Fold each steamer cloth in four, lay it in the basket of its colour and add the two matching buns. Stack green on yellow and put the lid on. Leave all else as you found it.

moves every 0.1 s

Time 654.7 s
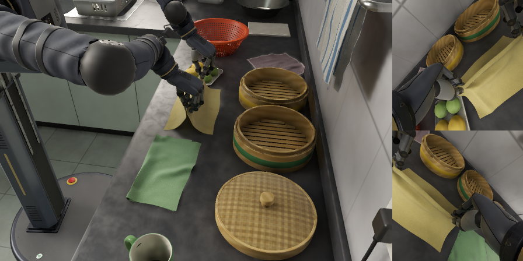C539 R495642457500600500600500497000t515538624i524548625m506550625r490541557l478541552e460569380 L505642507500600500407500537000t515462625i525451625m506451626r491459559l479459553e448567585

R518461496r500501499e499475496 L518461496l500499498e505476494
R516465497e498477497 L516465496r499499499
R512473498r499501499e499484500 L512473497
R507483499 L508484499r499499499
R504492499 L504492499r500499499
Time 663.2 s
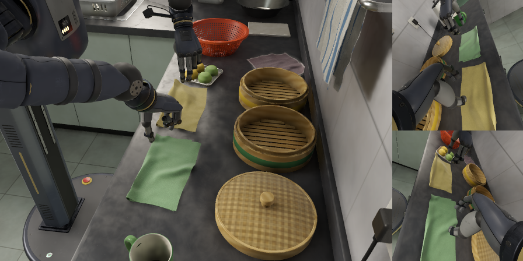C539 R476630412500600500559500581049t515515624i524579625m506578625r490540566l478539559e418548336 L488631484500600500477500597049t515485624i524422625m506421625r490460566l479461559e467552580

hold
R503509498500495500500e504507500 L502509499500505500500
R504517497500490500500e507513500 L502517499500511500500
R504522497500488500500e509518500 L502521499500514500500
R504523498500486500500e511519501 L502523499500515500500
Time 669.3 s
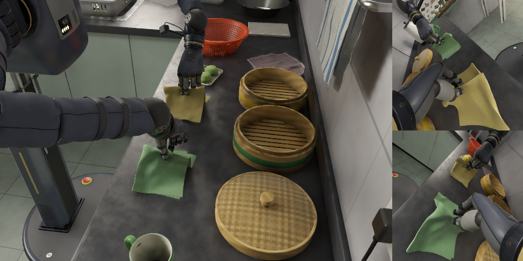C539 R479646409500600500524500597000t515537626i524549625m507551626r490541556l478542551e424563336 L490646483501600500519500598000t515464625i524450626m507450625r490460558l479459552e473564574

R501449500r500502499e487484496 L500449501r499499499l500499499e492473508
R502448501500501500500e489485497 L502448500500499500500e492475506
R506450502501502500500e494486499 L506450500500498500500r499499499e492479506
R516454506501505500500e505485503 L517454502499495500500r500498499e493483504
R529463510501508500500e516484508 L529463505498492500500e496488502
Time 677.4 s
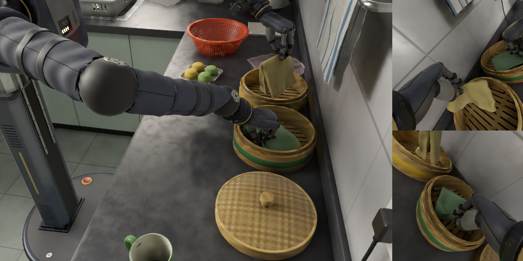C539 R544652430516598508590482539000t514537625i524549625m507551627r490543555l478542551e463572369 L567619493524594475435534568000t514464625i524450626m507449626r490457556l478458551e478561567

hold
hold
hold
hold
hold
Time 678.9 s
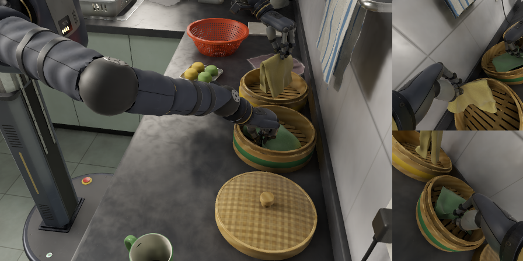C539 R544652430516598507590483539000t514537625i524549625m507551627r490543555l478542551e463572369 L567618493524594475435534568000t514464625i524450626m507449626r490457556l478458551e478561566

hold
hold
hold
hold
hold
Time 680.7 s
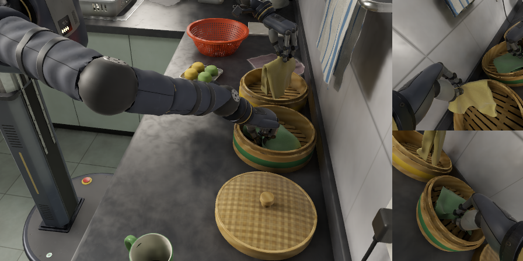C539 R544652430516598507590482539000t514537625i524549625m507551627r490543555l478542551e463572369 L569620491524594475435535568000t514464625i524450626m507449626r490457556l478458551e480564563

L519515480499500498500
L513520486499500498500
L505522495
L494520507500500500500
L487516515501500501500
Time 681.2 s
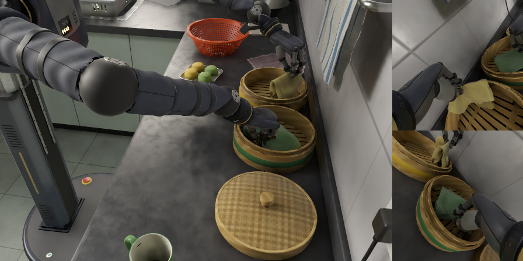C539 R545652430516598507590483539000t514537625i524549625m507551627r490543555l478542551e463572369 L574631485525593473436537568000t514464625i524450626m507449626r490457556l478458551e483575556

L484514518502500502500
L483515517503500502500e493493516
L484516516503500503500
L485518515504500504500
L486519515505500505500
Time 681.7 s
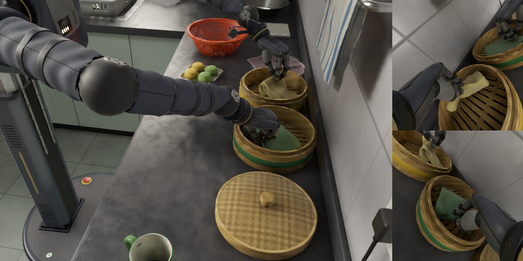C539 R544652430516598507590483539000t514537625i524549625m507551627r490543555l478542551e463572369 L565640495521595479434530569000t514464625i524450626m507449626r490457556l478458551e479573564

L487519514505500505500
L487519514505500505500
L487518513506500506500
L489516512506500506500
L491513510505500505500
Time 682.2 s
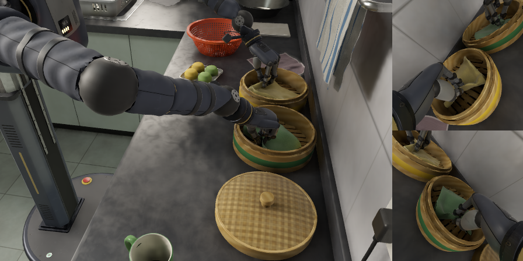C539 R544652430516598507590483539000t514537625i524549625m507551627r490543555l478542551e463572369 L558650503511599489432516572000t514464625i524450626m507449626r490457556l478458551e478571566

L495507506
L498502502
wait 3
Rt506542478i493481490m497480487 Lt506461480i493519491
R500499500t505530486i496490495m498489492r500499502l500500501 L500499499t503475490i497508497m499506495r500501502l500501501
Rt502506496i500507500m500506497r500498506l501498505 Lt501505499i502481502m500482500r500501504l501503503
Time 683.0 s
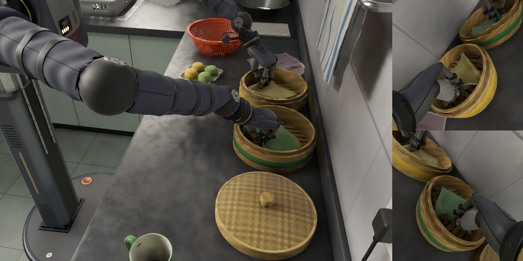C539 R544652430516598507590483539000t513537625i524549625m506551626r490543556l478542551e463572369 L556652504509599491432513572000t515464625i525450626m507449625r490457556l478458551e478571566

Rt502488499i500519500m501516499r500499506 L500499500t500527500i499467500m500466500r500503507l501502507
R500499500t502484500i500518500m502519500r500498508l501498506 L500499500t500533500i499468499m499468500r500502508
R500497500t501482501i500517499m502516501 L500497500t500527500i499478498m500478500l500500504
R500490500t500492500i500507500m501507500 L500491500t500510499i499491498m500493499r500500502l500500502
R500482500t500498500m501501500l500500502 L499482500i500497500m500498500r500500501e500484502
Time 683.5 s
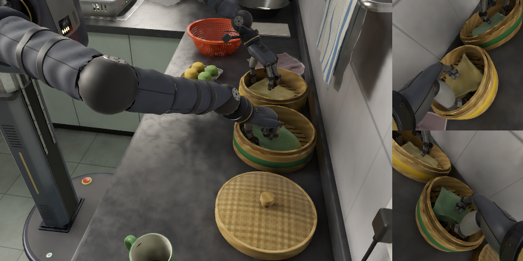C539 R545650430516598507590482539034t515522624i523571625m507572625r490540565l479539558e463571368 L557650504509599491432513572063t515493624i524415625m506414625r490460565l479461558e478570566

R500472500m500499500e500476498 L499471500t500501500l500500501e499476504
R498464499i500499500 L497462501
R494462493499499501500 L488463505501503500500
R488466487499497502500 L478470510502506501500t500499500
R481475477498494502500 L467482514502508502500
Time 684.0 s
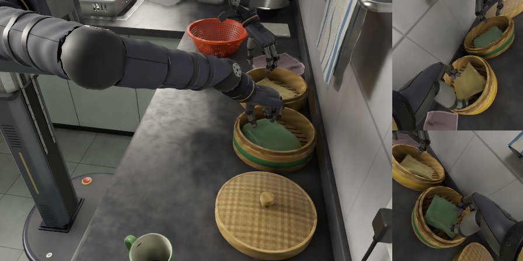C539 R542632427515599507590484541033t515523624i524570625m507571625r490540566l479539560e459556364 L551633506508599492435512575065t515494624i524414626m506413625r490460566l478461559e474557573

R474485468498491503500e474484472 L459494517503510502500e475492528
R470492464498490503500e470493469 L455501519503511502500e473496528
R469495463498490504500 L455502518503511502500e473500527
R469496463498490504500 L455503519503511503500e472503526
R469496463498490504500 L455504520503511503500
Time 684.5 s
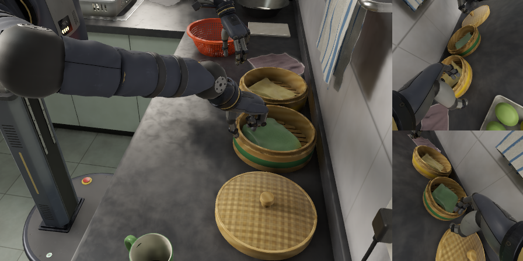C539 R526627408508600505582490556033t515523624i524570625m507571625r490540566l479539560e443552348 L527632517504600496450505587064t515493624i524414626m506413625r490460566l478461559e459556588

R469496463497489504500 L455505519502511502500
R469496463497489504500 L457508518502511502500
R470496464498490504500 L466520515502509502500
R472497466498491503500 L477532510502506502500
R478498473498493503500 L489531505
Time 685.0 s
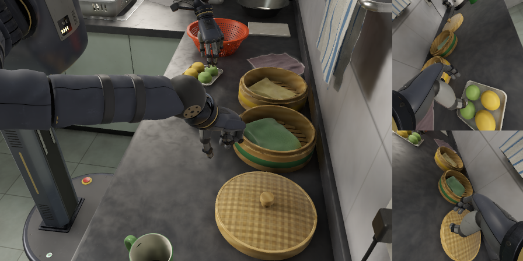C539 R511625390503600502571497570033t515523624i524570625m507571625r490540566l479539560e424557337 L508638525502600499465501594064t515493624i524414626m506413625r490460566l478461559e447561597

R485499481499495503500 L497523501
R493500490 L500513500
hold
hold
hold
hold
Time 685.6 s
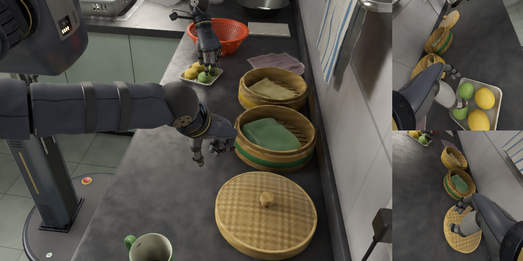C539 R505624383500600501567500574033t515523624i524570625m507571625r490540566l479539560e419559335 L506647526501600500466500594064t515493624i524414626m506413625r490460566l478461559e448563596

L501509500
L501518500500501500500
L500520500
L501517500
L500510500
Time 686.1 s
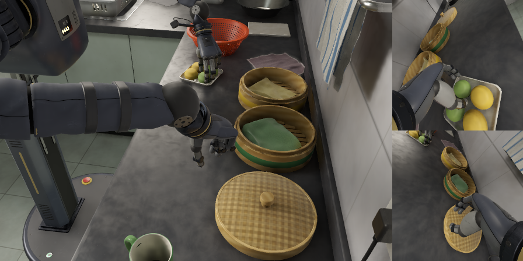C539 R505625383500600500567500574033t515523624i524570625m507571625r490540566l479539560e419559335 L507655526500600500467500594064t515493624i524414626m506413625r490460566l478461559e451566595

hold
L500500500
hold
Lt500495500i500503500m500504500
Lt500488500i500511500m500512500
Lt500488500m500512500
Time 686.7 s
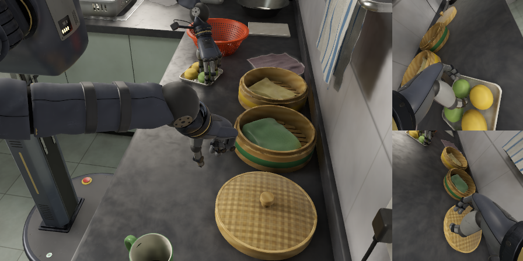C539 R505625383500600500567500574033t515523624i524570625m507571625r490540566l479539560e419559335 L507656526501600500467500594056t515489624i524417626m506417625r490460566l478461559e451567595

Lt500489500i500511500m500512500
Lt500491500m500505500
Lt500500499i499502500m500501500
Lt501495499i499503499m500503499r500499499l501500499
Lr500500497l501500498
Lt501491499i500505499m500505499
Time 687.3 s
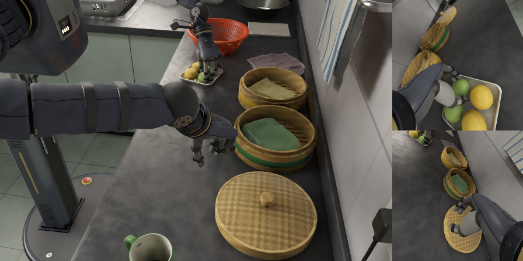C539 R505625383500600500567500574033t515523624i524570625m507571625r490540566l479539560e419559335 L507656526501600500467500594042t515483624i524426626m506425626r490460565l479461558e451567595

Lt500492499r500500497l500500497
L500498500
L500489500r500499498l500499498
L500477500
L500464499
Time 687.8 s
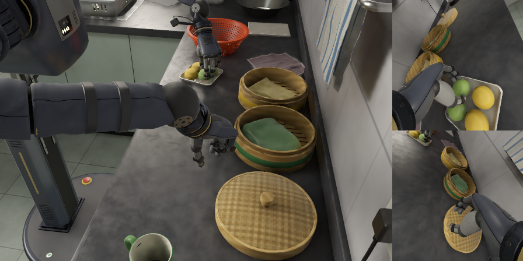C539 R505625383500600500567500574033t515523624i524570625m507571625r490540566l479539560e419558335 L507652526501600500467500594040t515482624i524427625m506426626r490459561l479460555e449565596

L501456496500499501500e492485504
L506459485500498501500e504483497
L512467472500496500500
L517481460500494500500
L520493453500493500500
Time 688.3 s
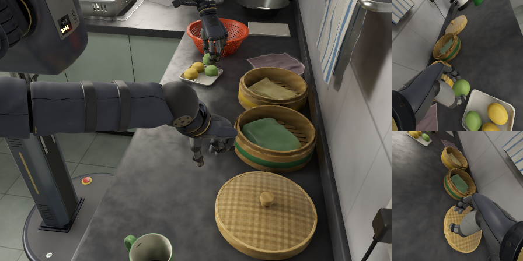C539 R505624383500600500567500574033t515523624i524570625m507571625r490540566l479539560e420558335 L512632514500600500461500592039t515481624i524427625m506427626r490459561l479460555e454557592

L521499451500493500500e539485466
L520499451500492500500e539484459
Re500497500 L520499451500492500500e534491460
L520499451499493499500e531498460
L521500451499493499500e528500459
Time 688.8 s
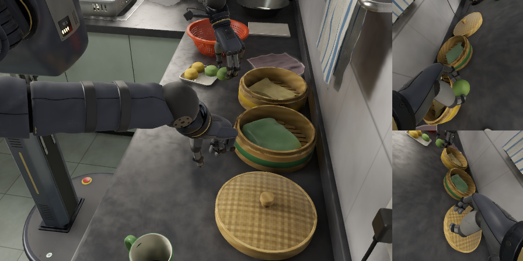C539 R505624383500600500567500574033t515523624i524570625m507571625r490540566l479539560e420557335 L523632487500600500449500586039t515481624i524427625m506427626r490459561l479460555e474552571

L521500451500492500500e526499455
L521499451500492500500t501493499i499504499m500504498e523498452
L520499451500492499500e519499452
L520500452500492499500e516502451
L521500452500492499500e513505450
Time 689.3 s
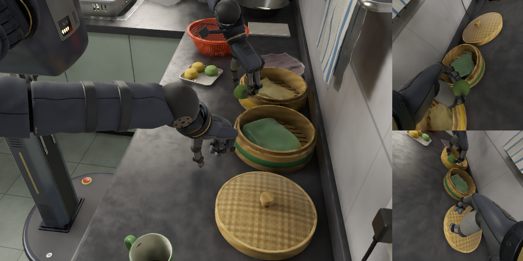C539 R505625383500600500567500574033t515523624i524570625m507571625r490540566l479539560e420557335 L534631460499600500437499578038t515481624i523428625m506428625r490459561l479460555e486552545

L521499452499493499500e510507449
L521500452500493499500
L521501452500492499500
L519504455500493500500
L513511471500495500500
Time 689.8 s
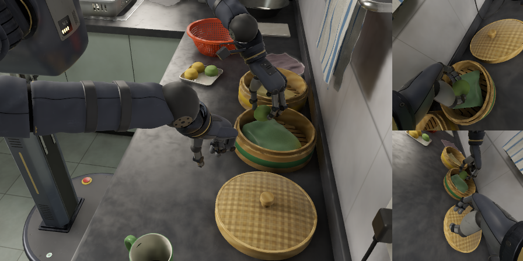C539 R505625383500600500567500574033t515523624i524570625m507571625r490540566l479539560e420557335 L545632433499600500427499568038t515481624i523428625m506428624r490459561l479460555e489559516

L506517488t499493499i500503500m500503500
L503512499
L501504502
hold
L500500500500500499500
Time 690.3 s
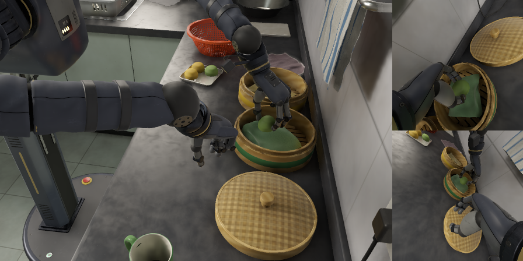C539 R505624383500600500567500574033t515523624i524570625m507571625r490540566l479539560e420557335 L547637430500600500426500567038t514481624i524428625m506427625r490459561l479460555e488563511

hold
Lt501492499m500504499
L500502501
L500510501e500504496
L499519500e499509495
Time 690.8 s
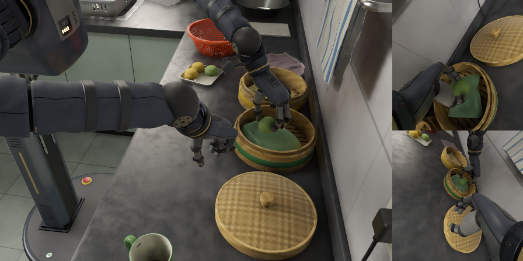C539 R505625383500600500567500574033t515523624i524570625m507571625r490540566l479539560e420557335 L547638430500600500425500567037t514480624i524428625m506427625r490459561l479460555e488564511

L499523500e499512495
L500522501
L500519500
L500515500
L500509500
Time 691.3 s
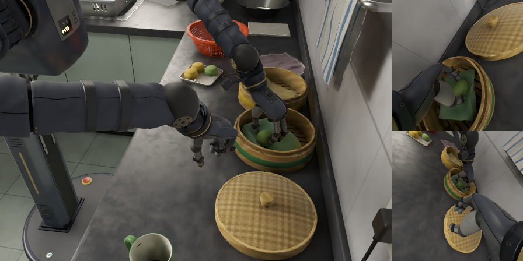C539 R505625383500600500567500574033t515523624i524570625m507571625r490540566l479539560e420557335 L547650430500600500426500567037t514480624i524428625m506427625r490459561l479460555e488571508

hold
hold
hold
Lt501497500i500502500m500502500
L500499500t500501500i500501500m500501500
L500498500t500502500i500498500m500498500
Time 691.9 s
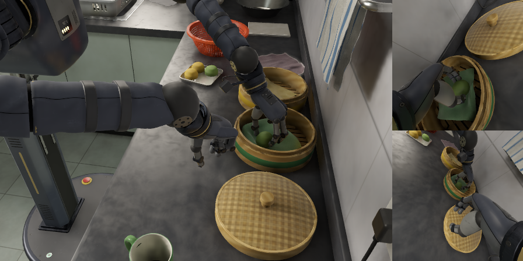C539 R505625383500600500567500574033t515523624i524570625m507571625r490540566l479539560e420557335 L547650430500600500426500567039t515481624i524428626m506427626r490459561l479460555e488571508

L500496500t500502500i500497500m500497500
L499489501t500503500i500495500m500495500
L499479501t500510500i500488500m500489500r500500502l500500502
L500467503t500510500i500489500m500489500l500501503
L498461508499501501500
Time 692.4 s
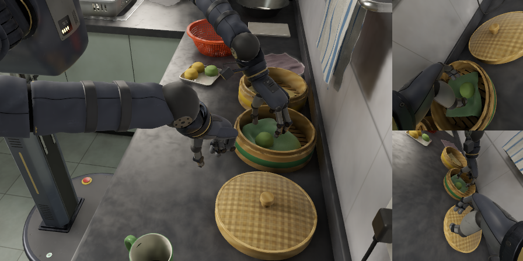C539 R505625383500600501567500574033t515523624i524570625m507571625r490540566l479539560e420557335 L547639431500600500426500567060t514491624i524416626m506415626r490459563l479460557e488566511

L493467522500504501500r500500502l500501503
L488478537500506500500r500500502
L486490547500508500500
L484498551500509501500r500500502e495492556
L483502552500509501500e492496554
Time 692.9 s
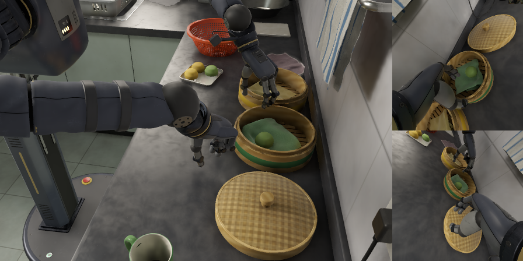C539 R505625383500600501567500574033t515523624i524570625m507571625r490540566l479539560e420557335 L540631453501600500435501576064t515493624i524414626m506414625r490459566l478461560e489556535

L483503552500509501500e488499554
L483503552500509501500e485502552
L484502552500509501500e482502549
L484502553500509501500
L483502553500509501500
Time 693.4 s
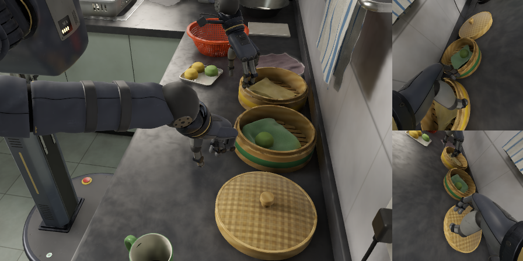C539 R505625383500600501567500574033t515523624i524570625m507571625r490540566l479539560e420557335 L531632482500600499449501586064t515493624i524414626m506414625r490459566l478461560e480557563

L483503552500509500500
L483503552501509500500
L483503552501509501500e470509536
L484502552500509501500e469506532
L484502552500509501500
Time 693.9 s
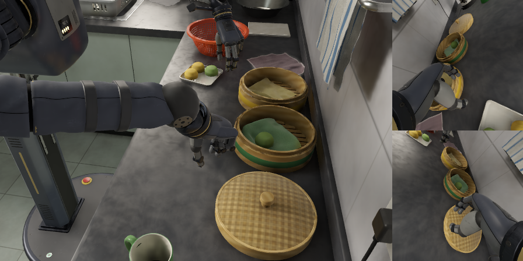C539 R505625383500600501567500574033t515523624i524570625m507571625r490540566l479539560e420557335 L522633510501600500464501593064t515493624i524414626m506414625r490459566l478461560e463562585

L484502551500509501500
L484502551500509501500
L484506550500509501500
L487518542501507500500
L490530531501505500500e489507506
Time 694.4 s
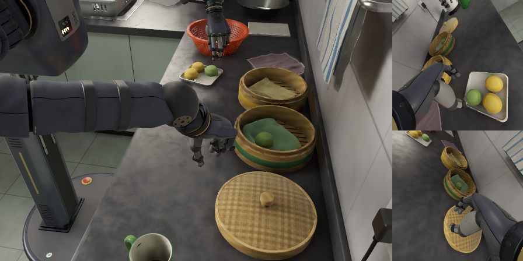C539 R505624383500600500567500574033t515523624i524570625m507571625r490540566l479539560e420558335 L514638536500600500478500598064t515493624i524414626m506414625r490459566l478461560e447567597

L495531517500503501500e500504500
L499525505e505505497
L500514500
hold
L500500500
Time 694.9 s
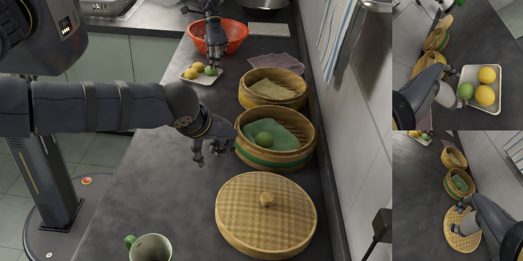C539 R505625383500600500567500574033t515523624i524570625m507571625r490540566l479539560e420558335 L513647539499600499480500598064t515493624i524414626m506414625r490459566l478461560e447569597

hold
L500501500
L501509500501500499500
L501517500
L500519500
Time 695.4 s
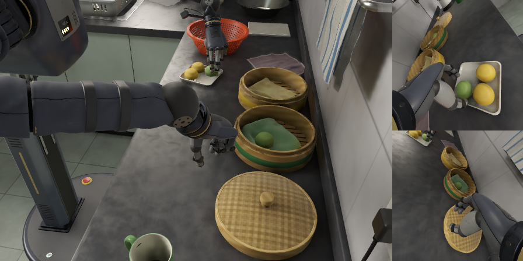C539 R505625383500600500567500574033t515523624i524570625m507571625r490540566l479539560e420558335 L513652539500600500480500598064t515493624i524414626m506414625r490459566l478461560e448570596

L500516500
L500510500
hold
L500500500500501500500
hold
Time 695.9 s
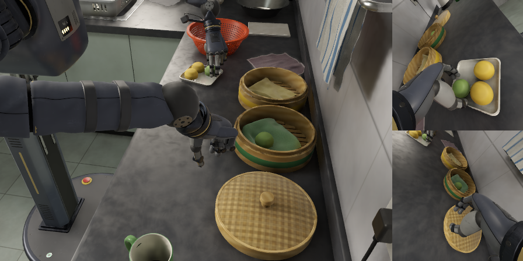C539 R505624383500600500567500574033t515523624i524570625m507571625r490540566l479539560e420558335 L513656539500600500481500598064t515493624i524414626m506414625r490459566l478461560e449572595

hold
Lt500495500i500503500m500504500
Lt500487500i500511500m500512500
Li500511500m500512500
Lt500489500i500512500m500512500
Lt500499500i500506499m500500499
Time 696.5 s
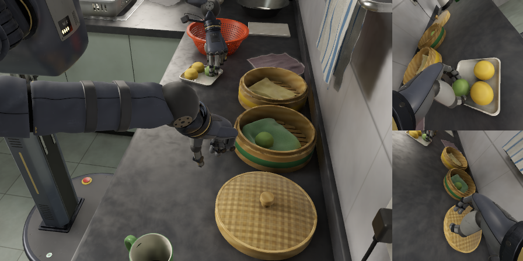C539 R505625383500600500567500574033t515523624i524570625m507571625r490540566l479539560e420558335 L513656539500600500481500598044t515483624i524424626m507424626r490459566l478461560e450572595

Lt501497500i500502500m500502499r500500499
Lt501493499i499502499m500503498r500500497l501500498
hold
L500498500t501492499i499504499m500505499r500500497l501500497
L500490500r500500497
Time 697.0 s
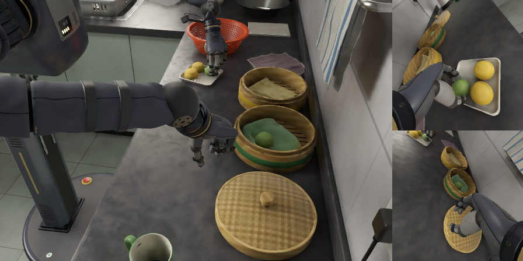C539 R505625383500600500567500574033t515523624i524570625m507571625r490540566l479539560e420558335 L513656539500600500481500598042t515483624i524425625m507425625r490459563l479461558e450572595

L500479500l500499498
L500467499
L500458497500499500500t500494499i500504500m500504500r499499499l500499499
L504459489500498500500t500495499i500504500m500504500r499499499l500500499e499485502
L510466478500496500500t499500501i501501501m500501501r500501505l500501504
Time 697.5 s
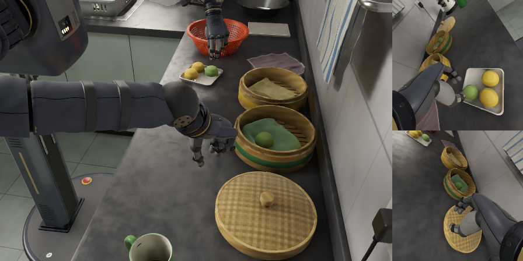C539 R505624383500600500567500574033t515523624i524570625m507571625r490540566l479539560e420557335 L514638537501600500479500598029t515475623i523430625m507431624r490459561l479460555e446566598

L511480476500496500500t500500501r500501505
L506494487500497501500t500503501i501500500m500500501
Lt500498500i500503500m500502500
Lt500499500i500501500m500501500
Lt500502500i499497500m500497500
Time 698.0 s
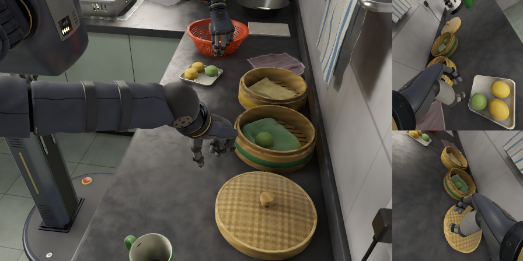C539 R505625383500600500567500574033t515523624i524570625m507571625r490540566l479539560e420557335 L517633530500600500475500597027t515474624i524432626m507432625r490460566l479461559e450564596

L499502501t500512500i500488500m500488500
L499505503t500517500i500483500m500483500
L498510506
L496514508
L495517510500499500500t500503500
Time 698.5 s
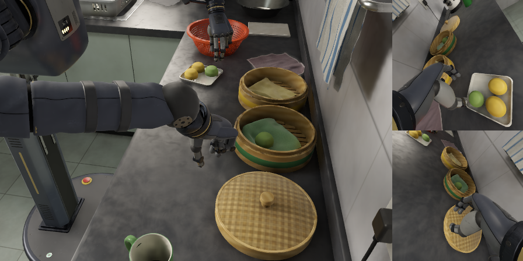C539 R505625383500600500567500574033t515523624i524570625m507571625r490540566l479539560e420557335 L516637533500600500475500597060t515491624i524415626m507415625r490460566l479461559e449566596

L495519512
L495518511
L495516509
L497511507
L498508505
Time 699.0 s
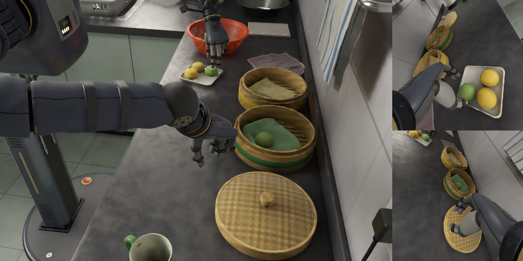C539 R505625383500600500567500574033t515523624i524570625m507571625r490540566l479539560e420557335 L513646538500600500474500597062t515492624i524415626m507415625r490460566l479461559e446569597

L499504502
hold
hold
L500506500
L500513500
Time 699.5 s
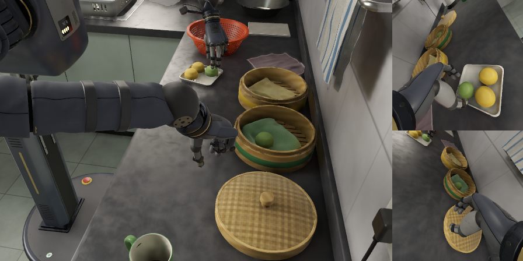C539 R505625383500600500567500574033t515523624i524570625m507571625r490540566l479539560e420557335 L513648538500600500474500597062t515492624i524415626m507415625r490460566l479461559e446569597

L500517500499499500500
L500517499
L500514499
L500512500
hold
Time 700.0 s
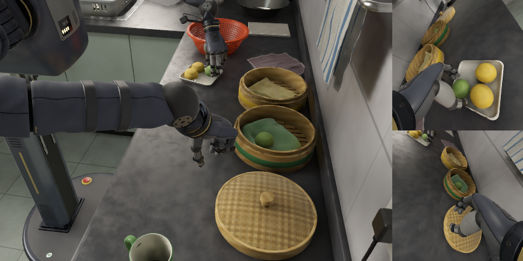C539 R505625383500600500567500574033t515523624i524570625m507571625r490540566l479539560e420557335 L513656538500600499473501596062t515492624i524415626m507415625r490460566l479461559e448573596

L499503501
L499503501501500500500m500499501e502498499
Le502498499
Lm500499501
Lt500495500i500504500m500503501
